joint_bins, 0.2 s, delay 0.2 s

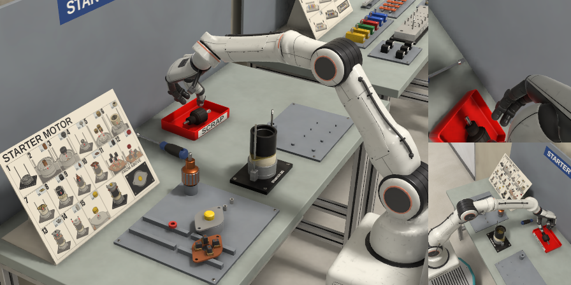R joints 10 35 72 -40 39 -9, 824 -210 111, -1 -46 -89, 100 -3 0, 36, tips 21 38 176, 33 95 178, 9 95 178, -14 57 94, -30 55 85. Torso joints 437. Base. Camera -232 1410 1109, 44 -74 -51, -86 -52 0

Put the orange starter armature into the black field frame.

126 111 139 151 136 115 68 128 128 128 128 128 128 128 128 128 128 128 128 128 128 128 128 128 128 128
